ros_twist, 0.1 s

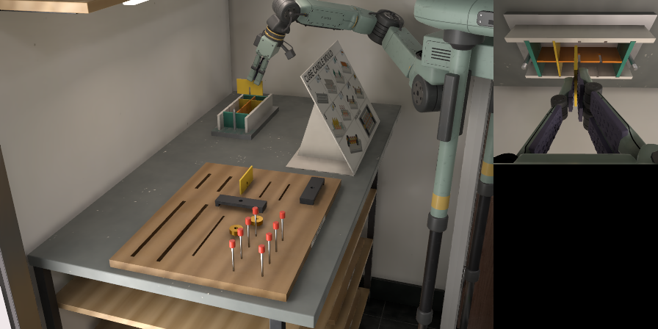R 758 191 157, 39 18 -90, -43 90 -1, 3. Base. Camera -560 1443 690, 67 -61 -42, -68 -73 -3

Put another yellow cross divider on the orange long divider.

twist: {linear: {x: 0.025, y: 0.021, z: -0.066}, angular: {x: 0.00, y: 0.00, z: 0.00}}
gripper: {position: 0.000}
cmd_vel: {linear: {x: 0.003, y: -0.002}, angular: {z: 0.00}}
